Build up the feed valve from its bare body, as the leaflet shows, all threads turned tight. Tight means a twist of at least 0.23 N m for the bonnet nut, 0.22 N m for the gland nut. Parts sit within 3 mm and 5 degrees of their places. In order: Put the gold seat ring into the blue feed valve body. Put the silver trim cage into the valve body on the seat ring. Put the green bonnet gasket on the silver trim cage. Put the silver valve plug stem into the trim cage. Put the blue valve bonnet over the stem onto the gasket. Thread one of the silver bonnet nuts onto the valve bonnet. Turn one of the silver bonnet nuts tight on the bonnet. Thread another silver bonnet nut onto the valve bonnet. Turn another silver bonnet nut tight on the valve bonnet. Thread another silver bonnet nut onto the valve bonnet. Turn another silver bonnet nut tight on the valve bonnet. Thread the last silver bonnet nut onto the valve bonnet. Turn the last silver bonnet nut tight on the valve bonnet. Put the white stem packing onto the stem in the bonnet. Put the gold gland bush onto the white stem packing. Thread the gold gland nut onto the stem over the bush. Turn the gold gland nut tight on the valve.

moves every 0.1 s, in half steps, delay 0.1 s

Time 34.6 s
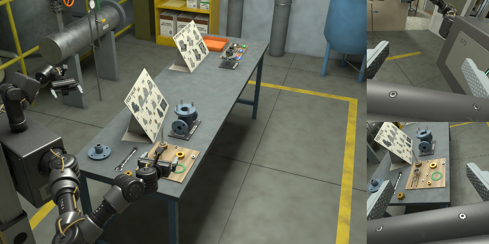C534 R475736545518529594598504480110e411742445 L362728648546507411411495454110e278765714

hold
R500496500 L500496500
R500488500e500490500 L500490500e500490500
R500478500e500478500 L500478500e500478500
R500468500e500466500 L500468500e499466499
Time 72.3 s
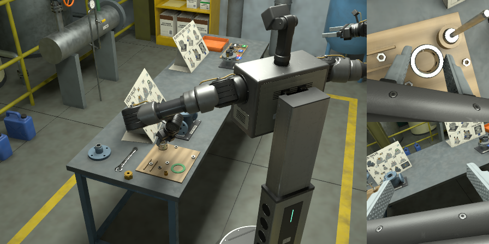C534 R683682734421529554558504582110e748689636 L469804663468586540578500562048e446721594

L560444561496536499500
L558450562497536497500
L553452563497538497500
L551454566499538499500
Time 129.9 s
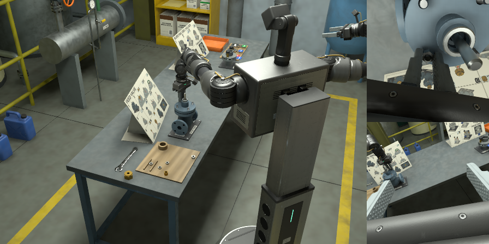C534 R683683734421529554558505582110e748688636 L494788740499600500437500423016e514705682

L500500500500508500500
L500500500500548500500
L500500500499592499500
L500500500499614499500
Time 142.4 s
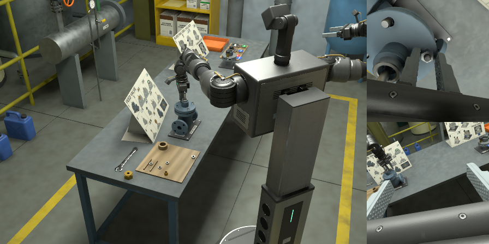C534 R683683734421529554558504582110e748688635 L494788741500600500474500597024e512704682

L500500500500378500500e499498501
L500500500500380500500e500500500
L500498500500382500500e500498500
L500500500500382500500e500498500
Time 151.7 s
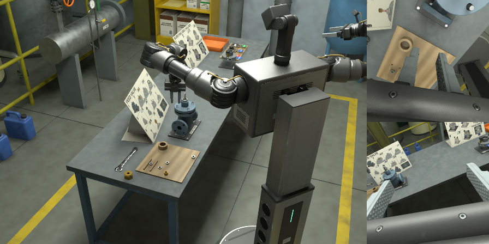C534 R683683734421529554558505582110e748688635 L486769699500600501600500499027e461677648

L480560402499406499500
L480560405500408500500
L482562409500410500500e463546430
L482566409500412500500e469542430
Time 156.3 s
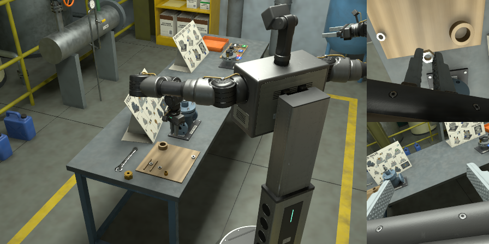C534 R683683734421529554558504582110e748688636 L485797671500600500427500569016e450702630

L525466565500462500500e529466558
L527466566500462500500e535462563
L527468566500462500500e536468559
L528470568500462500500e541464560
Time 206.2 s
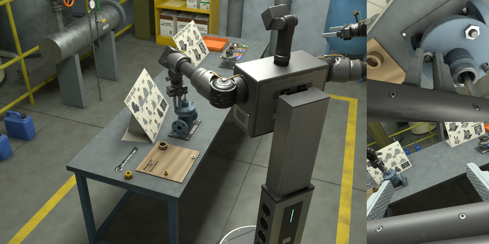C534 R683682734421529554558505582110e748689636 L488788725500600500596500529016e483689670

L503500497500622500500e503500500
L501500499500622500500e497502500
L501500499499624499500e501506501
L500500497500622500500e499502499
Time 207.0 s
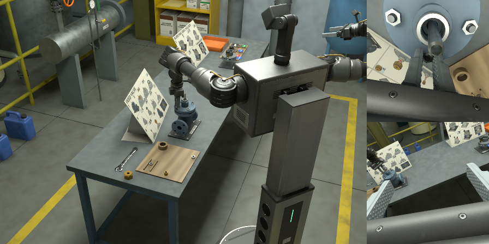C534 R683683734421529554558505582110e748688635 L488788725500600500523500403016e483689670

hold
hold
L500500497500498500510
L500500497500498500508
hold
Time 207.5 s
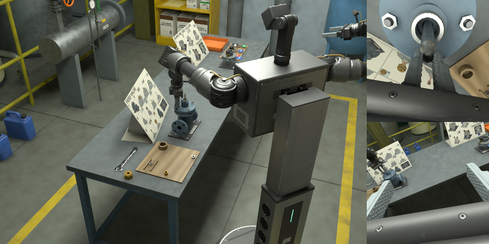C534 R683683734421529554558505582110e748688635 L488788725500600501518501402016e483689669

hold
L499500501500490500500
L499500501500450500500
L501500501500408500500
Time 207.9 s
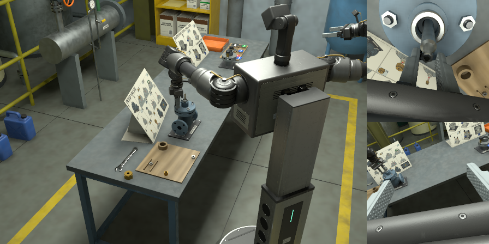C534 R683683734421529554558504582110e748688636 L488788725500600500525500403024e483689669

L500500500500384500500
L499500499500382500500
L499500499500382500500
L500500500500380500500
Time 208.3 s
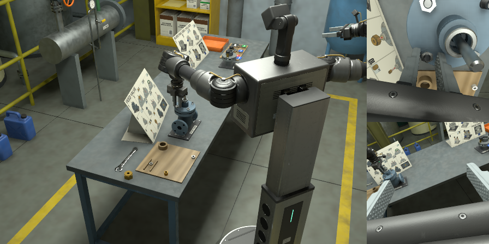C534 R683683734421529554558505582110e748688636 L488788725500600500588500452024e482694668

L500500500500380500500e500508500
L500500500500380500500e500500500
L500498500500382500500e500496503
L501500499500380500500e500500500
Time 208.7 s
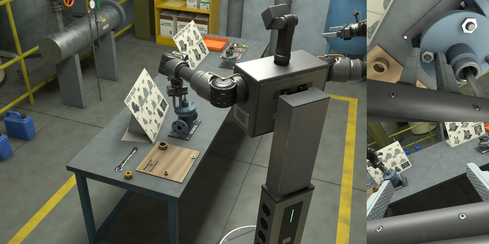C534 R683683734421529554558504582110e748688635 L488788725500600500593500537024e481697668

L500498500500380500500e500502500
L500500500500380500500e501500501
L499502499500380500500e500500503
L500500500500380500500e500502500
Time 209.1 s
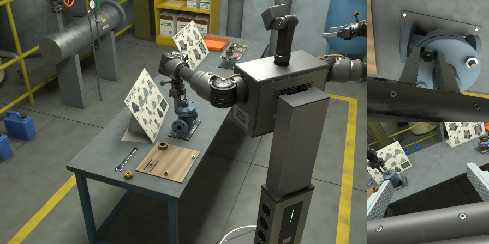C534 R683683734421529554558504582110e748689636 L488788725500600500532500595024e481697668

L500500500500380500500e501500501
L500500500500380500500e501496501
L500498500500380500500e501494501
L500500500500382500500
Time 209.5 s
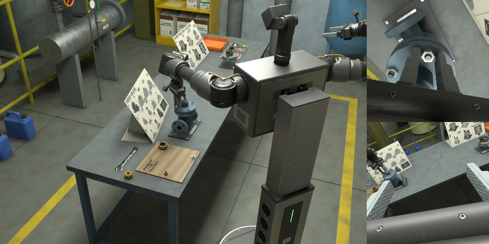C534 R683683734421529554558505582110e748688636 L488788725500600500447500585024e481696668

L500500500500382500500e500504500
L500502497500378500500e499500499
L500498500500380500500e501494499
L500500500500380500500e501500501
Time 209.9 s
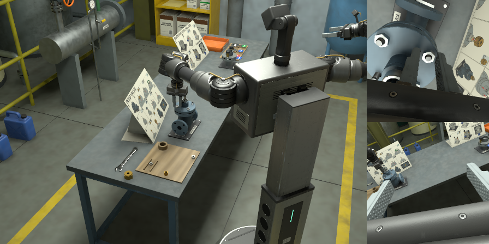C534 R683683734421529554558504582110e748689636 L488788725500600500401500514024e481697668

L500500500500382500500
L500500500500388500500
L500498500500428500500
hold
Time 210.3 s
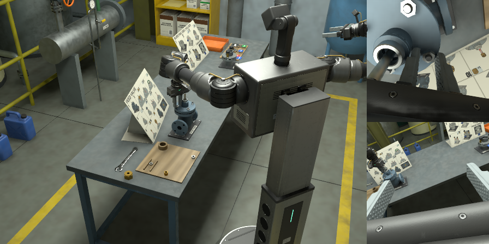C534 R683683734421529554558504582110e748689636 L488788725500600500421500438024e481699668

hold
L500500500
L500500500500500500476
hold
hold
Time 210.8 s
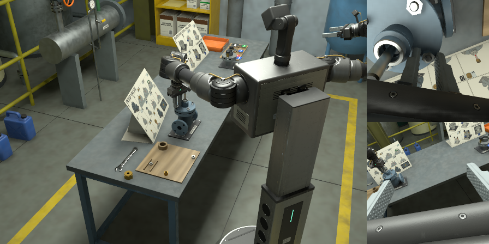C534 R683683734421529554558505582110e748689636 L488788724500600500425499434017e481700668

hold
L500500500501508499500
L500500500501548499500e497484500
L500500500500592500500
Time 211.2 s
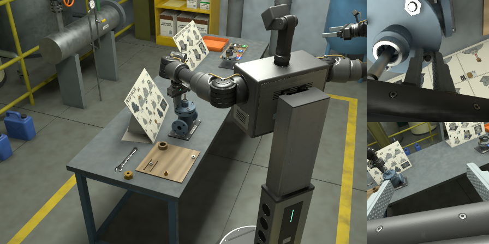C534 R683683734421529554558505582110e748689636 L488788724500600500421500439016e481700668

L500500500500616500500
L500500500500618500500
L501500501500618500500
L501500501500620500500e506472508
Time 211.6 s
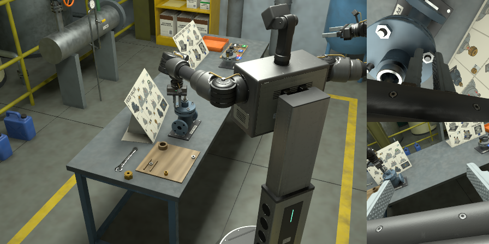C534 R683683734421529554558504582110e748688635 L488788724500600500401500516016e482695668

L501500501500620500500
L501500501500618500500
L503500500500620500500e501490501
L503500500500620500500
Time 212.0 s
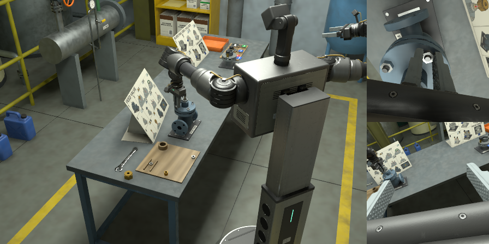C534 R683683734421529554558504582110e748688636 L488788725500600500449500586016e483690669

L503500500500620500500e501496501
L503500500500618500500e500504500
L503500500500618500500e497504500
L504500498500620500500e501500499
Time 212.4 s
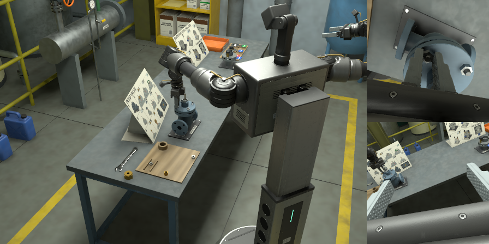C534 R683683734421529554558505582110e748688635 L488788725500600500533500595016e483689670

L503500497500618500500e501500501
Re500500500 L503500497499618499500e501502501
L503500497499618499500e501500501
L503500497500620500500e500504497
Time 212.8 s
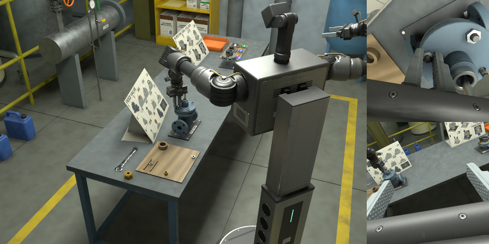C534 R683683734421529554558504582110e748687635 L488788725500600500593500537016e483689670

L503500497500620500500e500502497
L503500497500620500500e500500500
Re500500500 L500500497500620500500e500498500
L500500497500620500500e500500500
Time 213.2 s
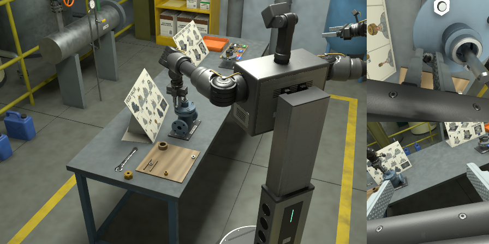C534 R683682734421529554558505582110e748687635 L488788725500600501588500452016e483689670

L500500497499618501500e500504500
L500500497499610501500
L500500497500570500500
L499500499500528500500
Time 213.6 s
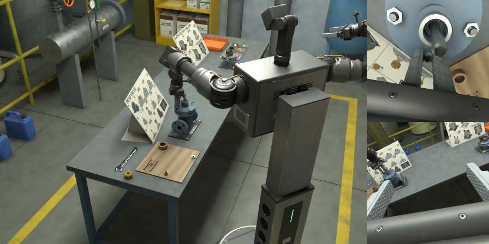C534 R683683734421529554558505582110e748689636 L488788725500600500526500403016e483688670

hold
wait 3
L499500499500500500510
L499500499500500500508
hold
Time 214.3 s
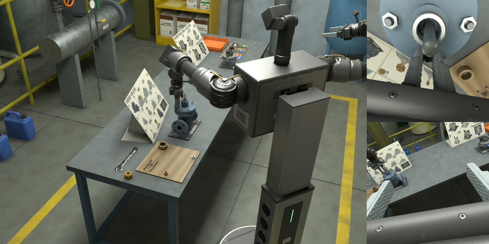C534 R683683734421529554558505582110e748689636 L488788725500600500521500402016e484688670

hold
L500500500500474500500
L500500500500428500500
L500500500500394500500
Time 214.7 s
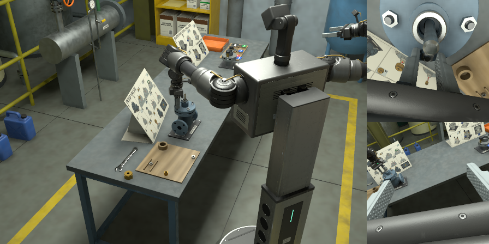C534 R683683734421529554558504582110e748689636 L488788725500600500527500404024e483688670

L500500500500382500500
L500500500500380500500
L500500500500382500500
L500500500500382500500
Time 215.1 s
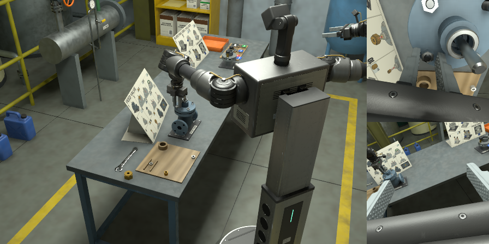C534 R683683734421529554558505582110e748689636 L488788725500600500589500455024e482694669

L501500499500382500500e497518497
L500500500500382500500e501500501
L500500500500380500500
L500500500500380500500e501500501
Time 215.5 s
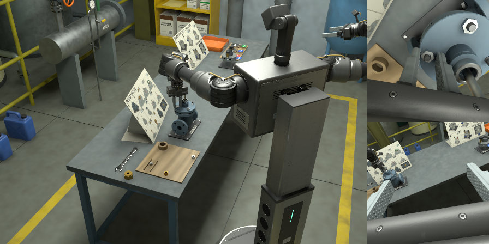C534 R683683734421529554558505582110e748689636 L488788725500600500592500538024e481697668

L500500497500380500500e499498501
L500498500500382500500e501492501
L500500500500380500500e501500501
L500500500500382500500e501500501
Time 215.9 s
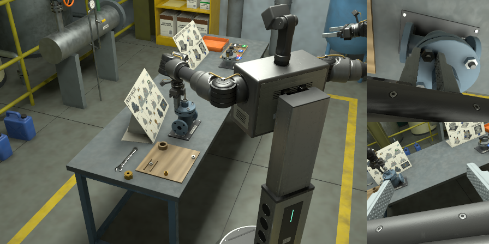C534 R683683734421529554558505582110e748689636 L488788725500600500530500596024e481697668

L501500499500380500500e500502500
L500498500500380500500e500502500
L500502500500380500500e501506499
L500500500500380500500e501500501
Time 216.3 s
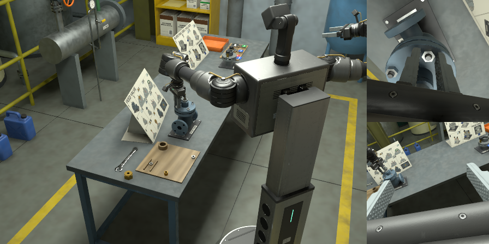C534 R683683734421529554558504582110e748689636 L488788725500600500447500584024e481697668

L500498500500380500500e501496501
L500500500500380500500e501498501
L500500500500382500500e501500499
L500500500500382500500e501500499
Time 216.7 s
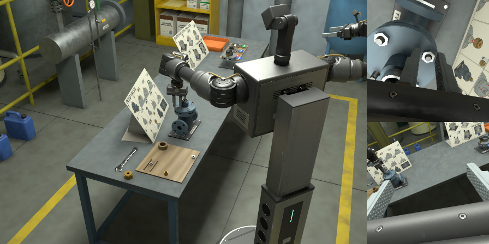C534 R683683734421529554558504582110e748689636 L488788725500600500401500512024e482697668

L500500500500380500500
L501500499500406500500
L499500499500452500500
hold
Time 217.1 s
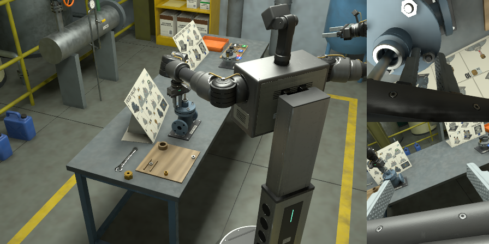C534 R683683734421529554558505582110e748689636 L488788725500600500422500437024e482699668

hold
hold
L500500500500500500476
hold
hold
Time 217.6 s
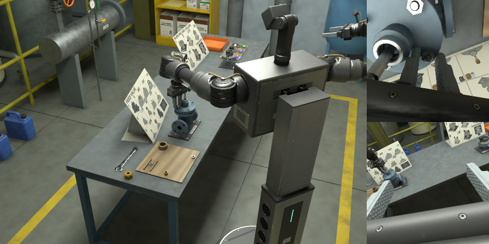C534 R683683734421529554558505582110e748689636 L488788725500600500426500433024e482699668

hold
L500500500500526500500
L500500500501572499500e497482503
L500500500501608499500
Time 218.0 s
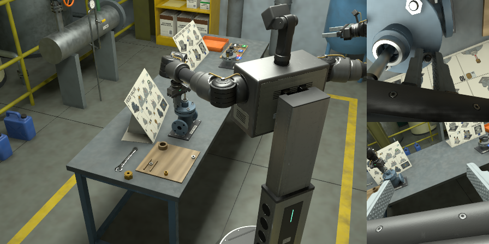C534 R683683734421529554558504582110e748689636 L488788725500600500422500438016e482699668

L501500499500618500500
L501500499500620500500e504470504
L501500499500620500500
L501500499500620500500
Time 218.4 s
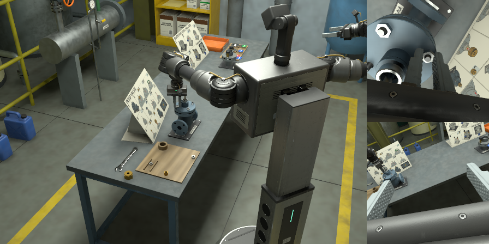C534 R683683734421529554558504582110e748689636 L488788725500600500401500514016e482694669

L501500499500620500500
L501500499500620500500e503488503
L501500499500620500500e500500500
L501500499500620500500
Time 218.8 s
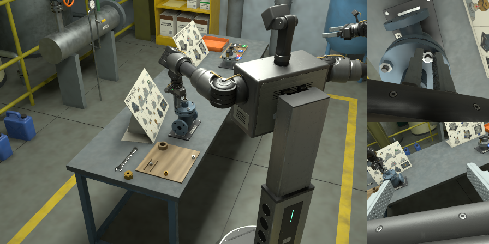C534 R683683734421529554558505582110e748689636 L488788725500600500448500585016e483689670

L501500499500620500500e501498501
L501500499500618500500e499506499
L501500499500618500500e499506499
L501500499500620500500e500502500
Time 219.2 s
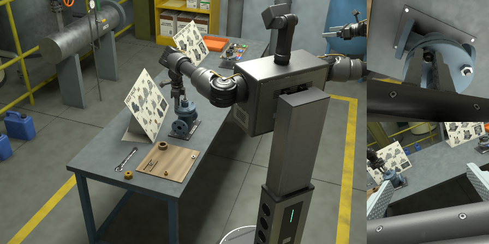C534 R683682734421529554558504582110e748689636 L488789725500600500531500595016e483689670

L501500499500620500500e500502500
L501500499500622500500e500502500
L501500499500620500500e503498500
L501500499500618500500e503500500
